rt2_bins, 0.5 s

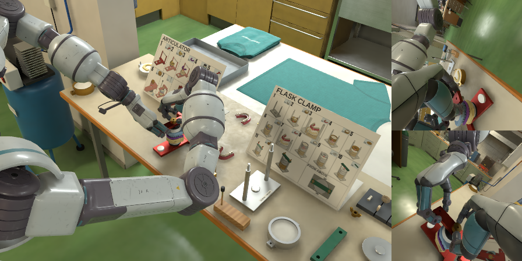R 731 81 125, -1 2 -100, -28 96 2, 13, tips 24 34 134, 27 78 135, 8 56 88. L 656 83 122, 58 -4 -81, 7 100 0, 26, tips 22 -33 153, 30 -80 154, 7 -80 154. Base. Camera -7 -818 1051, 53 55 -64, 72 -69 0

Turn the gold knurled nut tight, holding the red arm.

0 128 128 128 128 128 128 242 115 133 128 140 123 128 128 128 128 128 128 128 128 128 128 230 128 128 128 128 128 128 128 128 128 128 128 128
